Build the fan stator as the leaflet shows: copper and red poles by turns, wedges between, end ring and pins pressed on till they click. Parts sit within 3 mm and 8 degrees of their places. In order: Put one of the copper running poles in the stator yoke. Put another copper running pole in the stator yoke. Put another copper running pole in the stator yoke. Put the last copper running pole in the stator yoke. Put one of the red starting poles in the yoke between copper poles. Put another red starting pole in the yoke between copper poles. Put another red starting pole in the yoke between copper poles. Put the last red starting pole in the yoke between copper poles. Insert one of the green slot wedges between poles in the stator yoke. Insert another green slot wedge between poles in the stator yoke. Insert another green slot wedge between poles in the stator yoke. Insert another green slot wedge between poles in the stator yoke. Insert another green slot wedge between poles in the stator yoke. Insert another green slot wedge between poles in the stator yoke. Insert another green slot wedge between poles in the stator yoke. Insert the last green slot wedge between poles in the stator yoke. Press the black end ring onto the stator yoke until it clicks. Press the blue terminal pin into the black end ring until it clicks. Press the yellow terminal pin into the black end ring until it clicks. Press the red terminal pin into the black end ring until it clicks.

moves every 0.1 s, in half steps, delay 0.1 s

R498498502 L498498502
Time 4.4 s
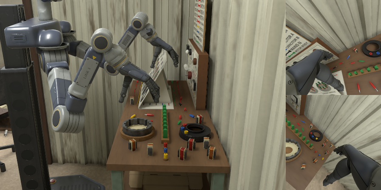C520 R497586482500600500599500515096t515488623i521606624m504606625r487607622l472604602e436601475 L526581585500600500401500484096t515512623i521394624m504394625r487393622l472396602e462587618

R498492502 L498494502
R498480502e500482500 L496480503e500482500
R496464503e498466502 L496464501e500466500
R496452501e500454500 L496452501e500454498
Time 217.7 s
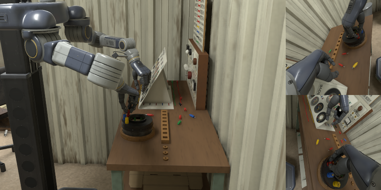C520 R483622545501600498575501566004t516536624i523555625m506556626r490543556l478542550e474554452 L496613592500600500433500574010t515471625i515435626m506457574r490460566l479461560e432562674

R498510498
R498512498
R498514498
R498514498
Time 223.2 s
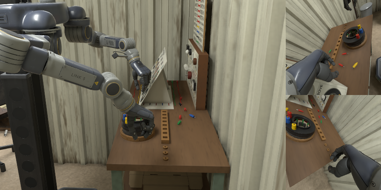C520 R497618475500600500585500553021t515529624i524565625m506565625r490540566l479539560e417532423 L496613592500600500433500574010t515471625i515435626m506457574r490460566l479461560e432562674

done
